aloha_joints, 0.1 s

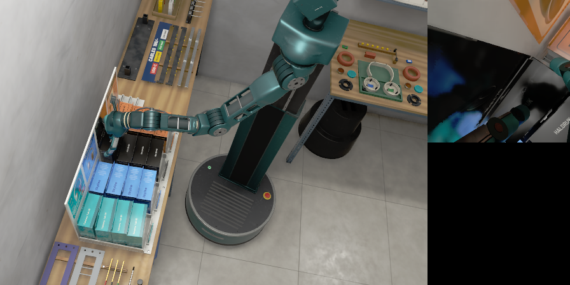R joints 50 34 80 -31 -48 -151, 437 -535 215, 15 -51 -85, -24 81 -53, 112, tips 0 35 135, 69 40 152, -68 39 152. Torso joints 799. Base. Camera 1097 7 1594, -52 -10 -85, -42 90 15
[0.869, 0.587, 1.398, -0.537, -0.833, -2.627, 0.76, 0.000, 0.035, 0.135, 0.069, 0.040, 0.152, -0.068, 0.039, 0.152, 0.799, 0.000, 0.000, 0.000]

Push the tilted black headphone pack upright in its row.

[0.868, 0.582, 1.350, -0.567, -0.791, -2.585, 0.66, 0.000, 0.035, 0.135, 0.063, 0.037, 0.153, -0.061, 0.035, 0.154, 0.799, 0.000, 0.000, 0.000]
